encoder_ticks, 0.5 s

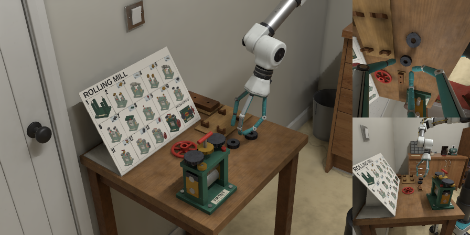R joints 84 65 -121 113 -115 39 106, 424 -216 68, 25 23 -94, -68 73 0, 36, tips 0 -57 200, 8 4 199, -8 4 199. Torso joints 531. Base. Camera 198 1083 972, 28 -79 -54, -95 -30 -6
3005,2784,673,3333,738,2490,3250,36,0,-57,200,8,4,199,-8,4,199,531,0,0,2048

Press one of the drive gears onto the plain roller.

2938,2719,684,3256,711,2445,3268,36,0,-57,200,7,4,199,-8,5,199,531,0,0,2048
